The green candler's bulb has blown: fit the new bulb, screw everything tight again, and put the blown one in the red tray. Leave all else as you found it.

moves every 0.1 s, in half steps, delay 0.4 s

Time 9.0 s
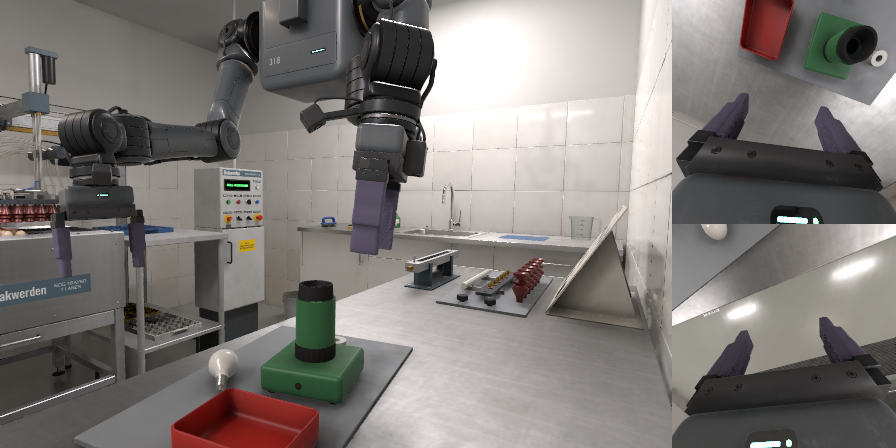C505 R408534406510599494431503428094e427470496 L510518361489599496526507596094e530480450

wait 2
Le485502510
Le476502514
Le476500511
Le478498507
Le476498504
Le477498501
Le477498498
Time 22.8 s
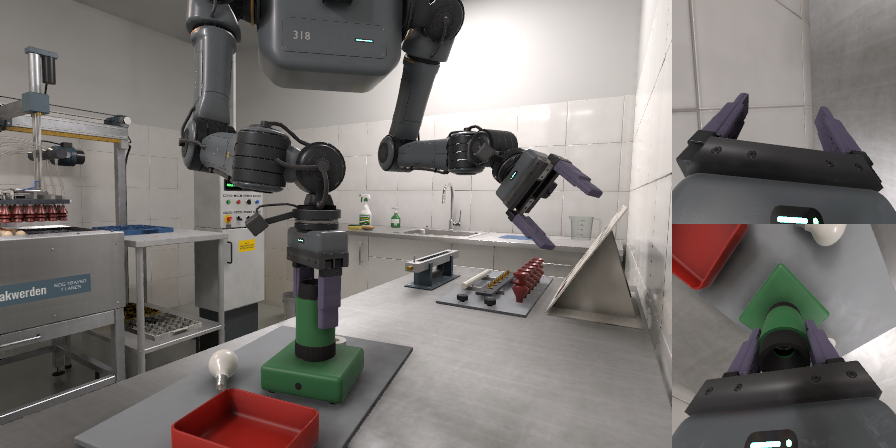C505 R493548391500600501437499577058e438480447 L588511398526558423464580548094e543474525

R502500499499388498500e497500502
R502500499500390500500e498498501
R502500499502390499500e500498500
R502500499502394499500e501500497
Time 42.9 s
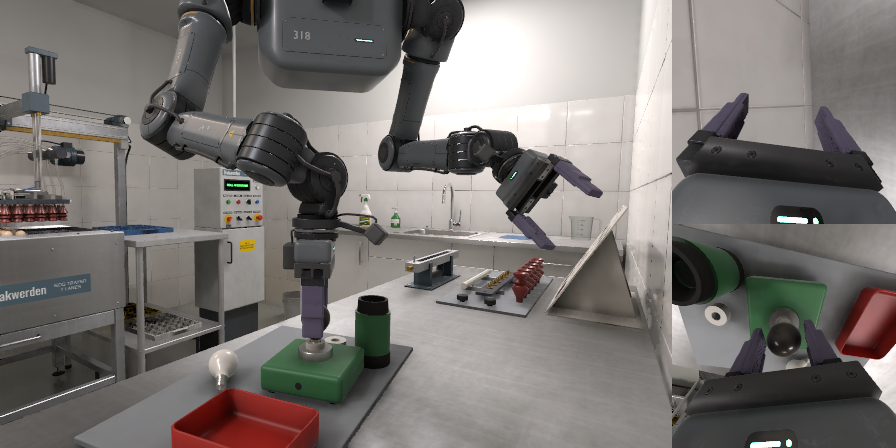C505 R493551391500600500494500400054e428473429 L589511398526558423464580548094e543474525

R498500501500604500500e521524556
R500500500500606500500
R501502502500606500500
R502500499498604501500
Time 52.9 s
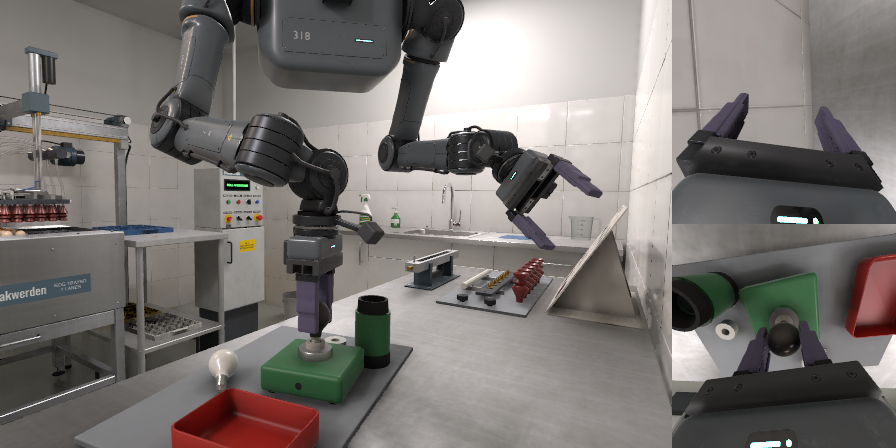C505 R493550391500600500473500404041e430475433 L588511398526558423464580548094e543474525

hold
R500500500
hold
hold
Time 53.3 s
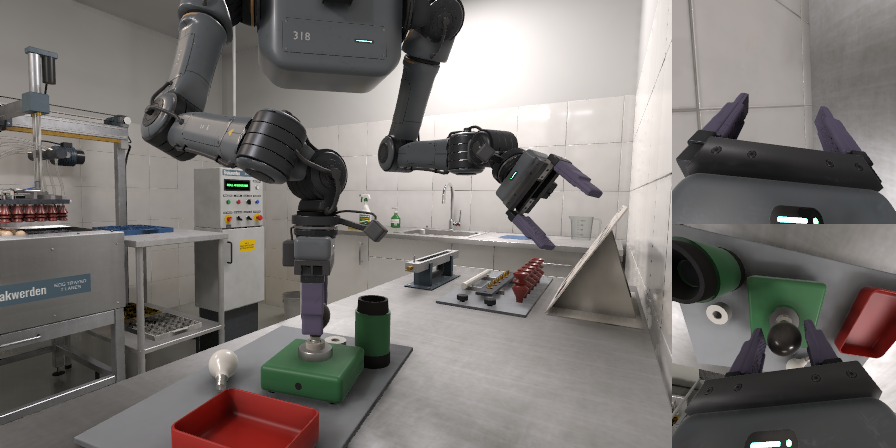C505 R493550391500600500494500400054e428473430 L589511398526558423464580548094e543474525

hold
R500500500500538500500
R500500500500578500500
R501500502500596500500e521522546
R502500499500606500500
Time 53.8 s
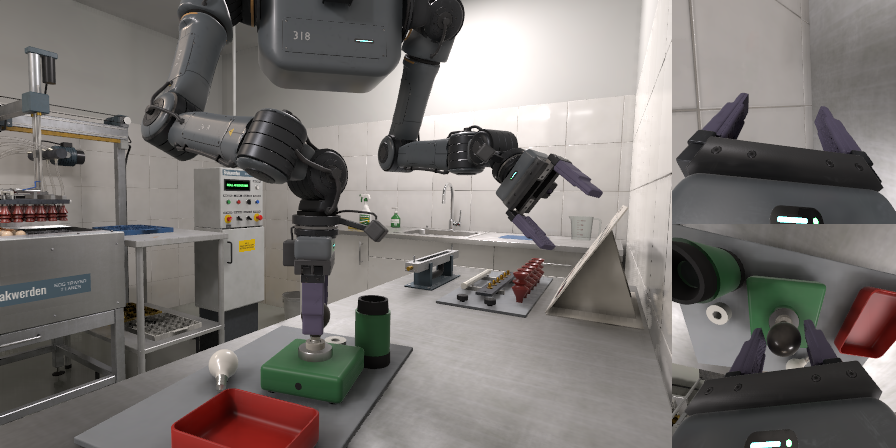C505 R493550391500600500494500400054e429473429 L589511398526558423464580548094e543474525

R501502502500610500500e526522560
R500500500498610501500
R500500500498610501500
R499500498500610500500
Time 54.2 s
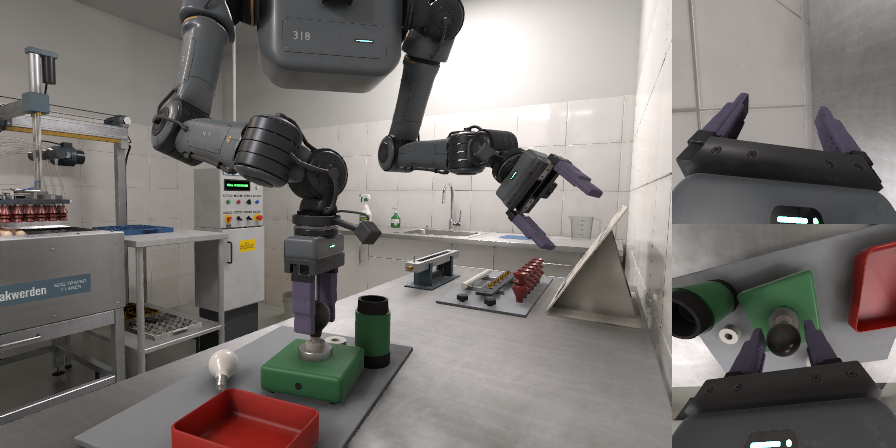C505 R493550391500600500448500415054e431476435 L589511398526558423464580548094e543474525

R500498500500608500500
R501500502498608501500
R500500500498610501500
R499500498498610501500
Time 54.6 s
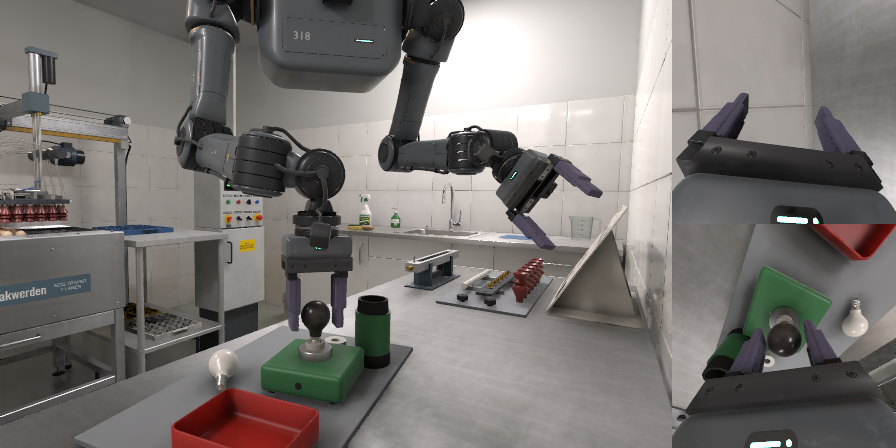C505 R493551391500600500401500483054e436480448 L589511398526558423464580548094e543474525

R500500500500608500500
R502498499500610500500
R500500500498610501500
R500500500498608501500
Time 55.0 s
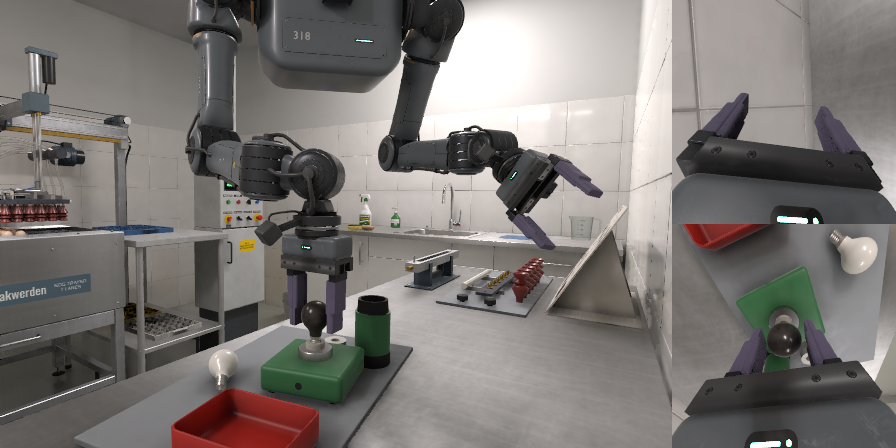C505 R493550391500600500422500563054e438482456 L589511398526558423464580548094e543474525

R500500500500608500500
R502500499500610500500
R500500500498610501500
R500500500498610501494
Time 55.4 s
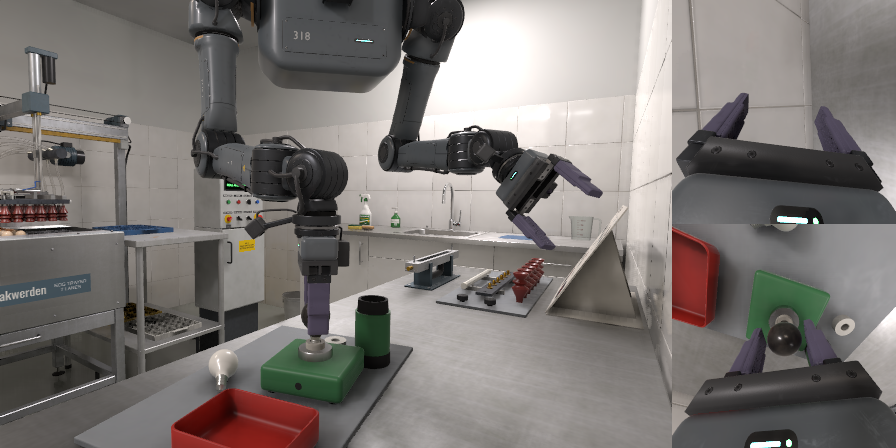C505 R493550391500600500496500600054e439482461 L589511398526558423464580548094e543474525

R500500500500610500500
R500500500500606500500
R500500500500586500500
R499500498500560500494
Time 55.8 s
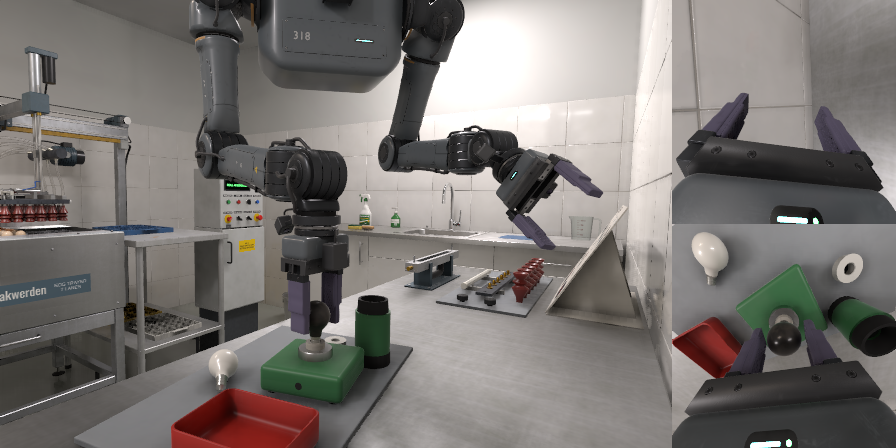C505 R493550391500600500572500569054e440482463 L589511398526558423464580548094e543474525

R500500500500532500500
R500500500500510500494
hold
hold
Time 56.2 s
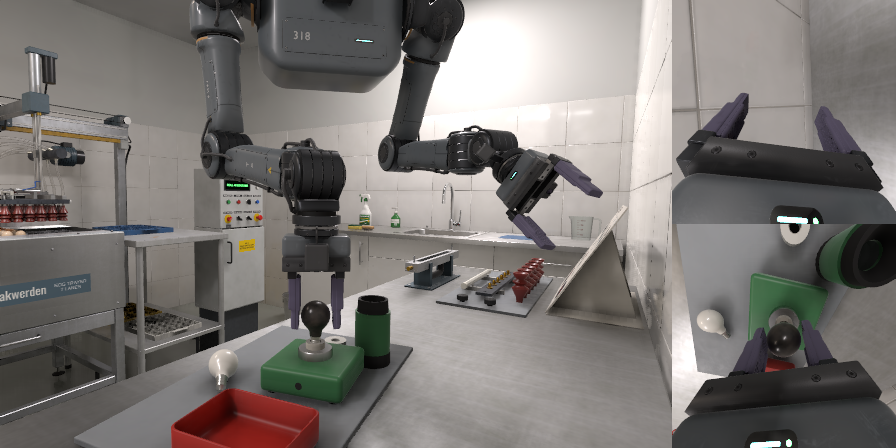C505 R493550391500600500600500499048e443482464 L589511398526558423464580548094e543474525

R500500500500460500500
R500500500500420500494
R500500500498400501500
R500500500498392501500
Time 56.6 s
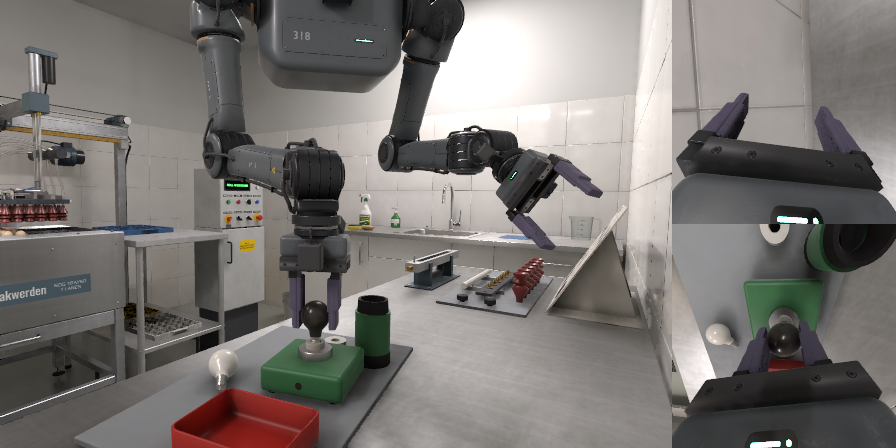C505 R493550391500600500599500484042e444482464 L589511398526558423464580548094e543474525

R500500500500390500500
R500500500500388500500
R500500500498388501500
R500500500498388501500
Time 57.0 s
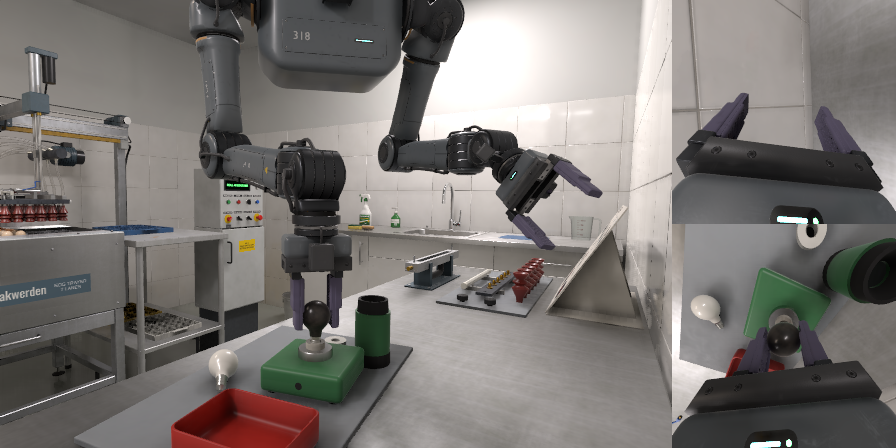C505 R493550391500600500594500534041e441482464 L588511398526558423464580548094e543474525

R500500500500388500500
R500500500500388500500
R500500500498388501500
R499500498498388501500e495498482
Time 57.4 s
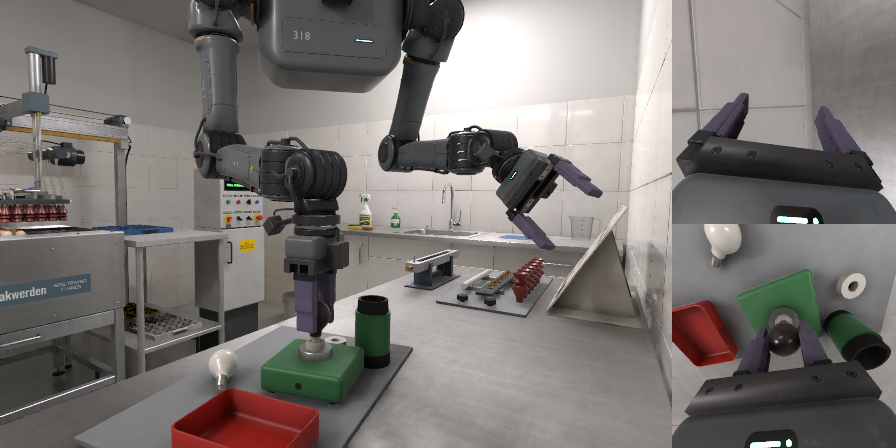C505 R493550391500600500536500593041e439482463 L589511398526558423464580548094e543474525

R500500500500390500500
R500500500500390500500
R500500500500388500500
R500500500500388500500
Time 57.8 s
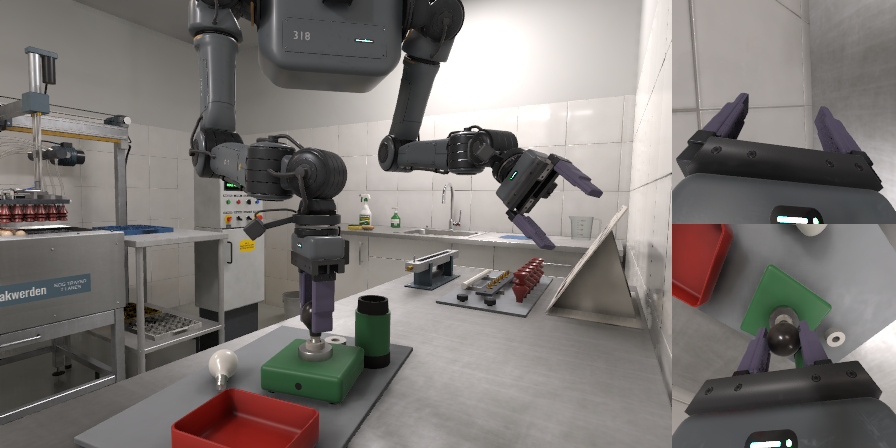C505 R493550391500600500452500588041e438482459 L589511398526558423464580548094e543474525

R502498499500388500500
R502498499502388499500
R502496499502390499500e488486453
R502496499500388500500
